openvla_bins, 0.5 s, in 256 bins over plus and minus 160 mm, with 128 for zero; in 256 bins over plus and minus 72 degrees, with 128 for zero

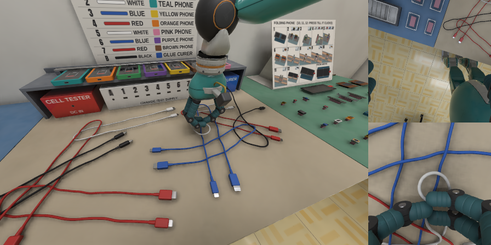R 54 4 353, 0 77 63, -95 20 -25, 0, tips 0 -6 129, 12 4 130, -12 4 129. L -406 -147 -196, 0 78 63, 85 -33 41, 126, tips 0 75 145, 12 -74 147, -12 -74 147. Base. Head -32 39. Camera 253, 0 -78 -63

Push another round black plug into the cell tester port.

133 139 135 128 124 125 1 128 113 135 128 141 133 128 142 133 128 128 128 128 128 128 255 128 128 128 128 128 128 128 128 128 128 128 128 128 128
